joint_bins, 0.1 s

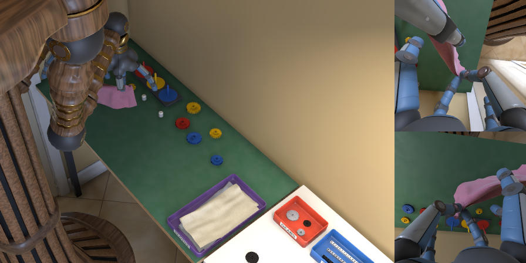R joints -100 15 78 106 -16 -109 -18, 485 17 934, 0 0 -100, 82 57 0, 1, tips 0 -6 175, 116 0 177, 1 15 174, -115 0 177. L joints 41 -15 -40 123 -10 -110 29, 432 198 934, 0 0 -100, -82 -57 0, 0, tips 0 12 175, 116 0 177, 0 -8 173, -116 0 177. Torso joints 575. Base. Camera -546 -961 2297, 56 35 -75, 56 -83 3

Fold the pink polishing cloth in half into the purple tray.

128 128 128 128 128 128 128 0 128 128 128 128 128 128 128 128 128 128 128 128 128 128 128 128 128 128 128 0 128 128 128 128 128 128 128 128 128 128 128 128 128 128 128 121
